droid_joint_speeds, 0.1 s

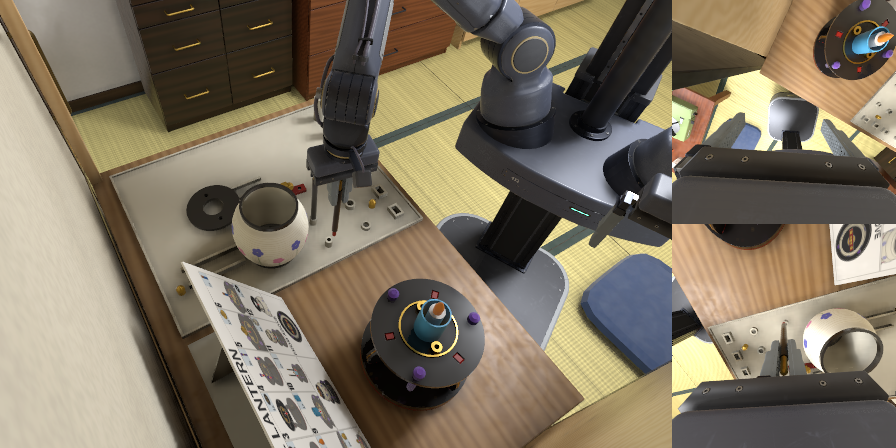R joints 48 39 50 96 -55 67 -32, 472 -330 183, 0 0 -100, 82 -57 0, 11. L joints -27 20 -5 95 -17 73 28, 430 117 339, 0 0 -100, 0 -100 0, 110. Torso joints 525. Base. Camera 954 -69 861, -51 -28 -81, -55 83 7

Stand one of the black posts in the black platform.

[-0.48, 0.09, 0.19, -0.18, 0.02, 0.39, 0.44, 1.00, -0.01, -0.01, 0.00, -0.02, 0.00, 0.03, 0.00, 0.00, -0.008, 0.000, 0.000, 0.00]
